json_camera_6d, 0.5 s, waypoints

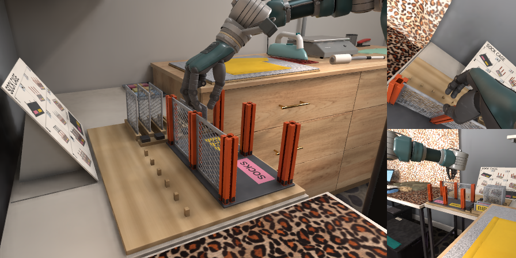R 22 -56 640, -5 94 35, -92 9 -37, 18, tips 14 29 124, 24 62 125, 6 62 125, -10 41 59, -22 40 53. Base. Camera 401, -1 -92 -39
{"arm": {"position": [0.022, -0.056, 0.640], "rotation": [0.378, 0.339, -0.862, -0.924, 0.085, -0.372], "gripper": 0.018, "thumb": [0.014, 0.029, 0.124], "index": [0.024, 0.062, 0.125], "middle": [0.006, 0.062, 0.125], "ring": [-0.010, 0.041, 0.059], "little": [-0.022, 0.040, 0.053]}, "base": [0.000, 0.000, 0.000]}

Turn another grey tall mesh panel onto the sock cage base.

{"arm": {"position": [-0.058, -0.127, 0.803], "rotation": [0.370, 0.345, -0.863, -0.928, 0.106, -0.356], "gripper": 0.024, "thumb": [0.015, 0.027, 0.125], "index": [0.024, 0.066, 0.125], "middle": [0.006, 0.066, 0.125], "ring": [-0.010, 0.040, 0.066], "little": [-0.021, 0.039, 0.059]}, "base": [0.000, 0.000, 0.000]}
